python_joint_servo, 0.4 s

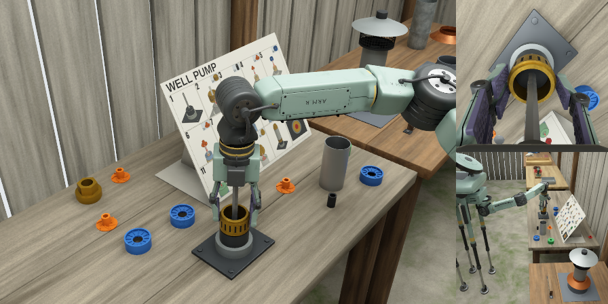R joints 15 112 -93 80 -68 91 107, 740 262 97, 0 0 -100, 66 75 0, 59. Torso joints 572. Base. Camera 184 761 740, 63 -54 -56, -65 -76 2
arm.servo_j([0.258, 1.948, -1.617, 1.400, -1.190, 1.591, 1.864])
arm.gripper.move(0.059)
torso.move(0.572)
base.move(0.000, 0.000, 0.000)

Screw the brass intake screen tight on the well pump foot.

arm.servo_j([0.258, 1.970, -1.639, 1.401, -1.166, 1.573, 2.688])
arm.gripper.move(0.049)
torso.move(0.571)
